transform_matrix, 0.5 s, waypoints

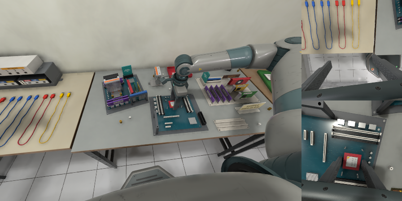R 497 -229 26, 0 0 -100, 100 -10 0, 62. L 426 492 306, 0 0 -100, 3 -100 0, 128. Base. Head -12 52. Camera 128 -14 565, 61 -12 -79, -20 -98 0
right matrix: 0.097 0.995 -0.003 0.497 0.995 -0.097 -0.002 -0.229 -0.002 -0.003 -1.000 0.026; gripper: 0.062
left matrix: 1.000 0.026 -0.001 0.426 0.026 -1.000 0.002 0.492 -0.001 -0.002 -1.000 0.306; gripper: 0.128
base: 0.000 0.000 0.000
head: -0.201 0.902

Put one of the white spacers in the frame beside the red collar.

right matrix: 0.103 0.995 -0.004 0.499 0.995 -0.103 0.003 -0.230 0.002 -0.005 -1.000 0.043; gripper: 0.059
left matrix: 1.000 0.026 -0.001 0.426 0.026 -1.000 0.002 0.491 -0.001 -0.002 -1.000 0.307
